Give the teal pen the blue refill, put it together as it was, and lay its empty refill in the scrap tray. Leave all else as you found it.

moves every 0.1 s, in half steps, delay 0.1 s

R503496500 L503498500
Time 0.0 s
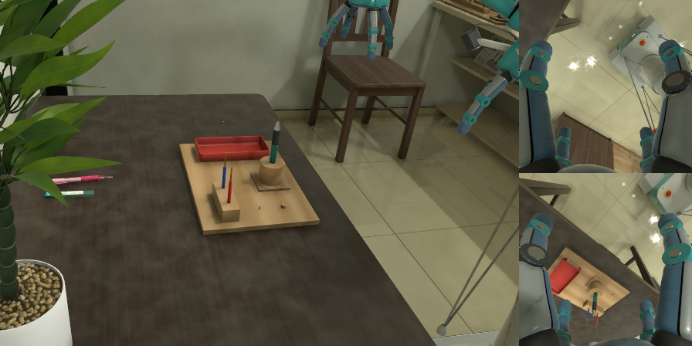C531 R557567493499600500520500402126t500427623i572500623m500572623r428500623e602525549 L597569407501600500479500598126t500573623i573500623m500427623r427500623e625533343

B504500499
B513500496
R497500500 L497498500 B525500491
B536499486
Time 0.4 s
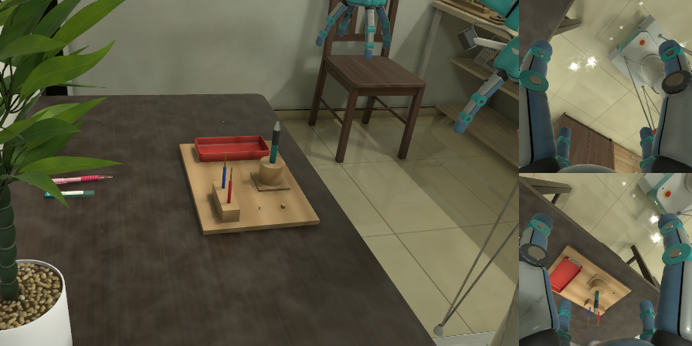C531 R554566492499600500520500402126t500427623i572500623m500572623r428500623e600525548 L594569407500600500480500598126t500573623i573500623m500427623r427500623e623533343

B546499482
B555498482
B561497482
B564497483
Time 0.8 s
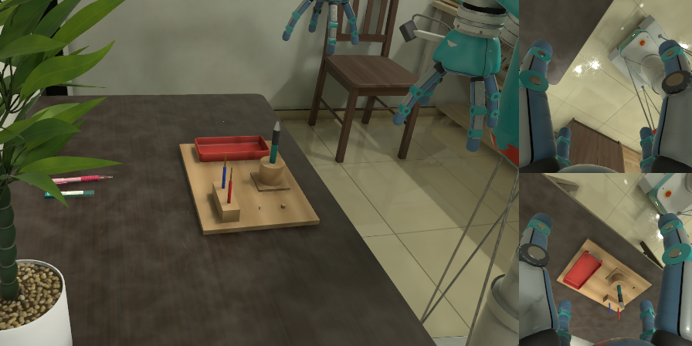C531 R536567496499600500514500401126t500427623i572500623m500572623r428500623e587525549 L571569408501600500486500599126t500573623i573500623m500427623r427500623e599533343

B564496486
B560496489
B555495494
B547495500
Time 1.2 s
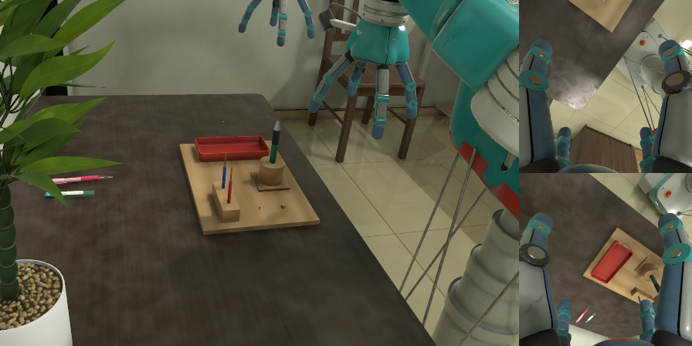C531 R514567503500600500506500400126t500427623i572500623m500572623r428500623e569525552 L542569413501600500493500600126t500573623i573500623m500427623r427500623e564533345

B536495507
B524494513
B511494516
hold
